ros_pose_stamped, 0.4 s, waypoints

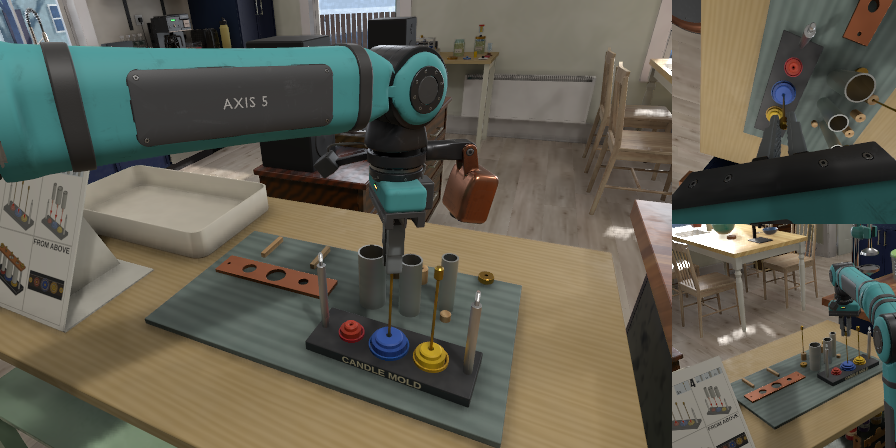R 580 -391 176, -7 1 -100, 90 44 -6, 10. Camera 120 -495 489, 82 32 -48, 34 -94 -5
pose: {position: {x: 0.5801, y: -0.3910, z: 0.1765}, orientation: {x: -0.530, y: -0.847, z: 0.016, w: 0.030}}
gripper: {position: 0.0101}

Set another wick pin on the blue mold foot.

pose: {position: {x: 0.5804, y: -0.3911, z: 0.1750}, orientation: {x: -0.530, y: -0.847, z: 0.015, w: 0.030}}
gripper: {position: 0.0360}
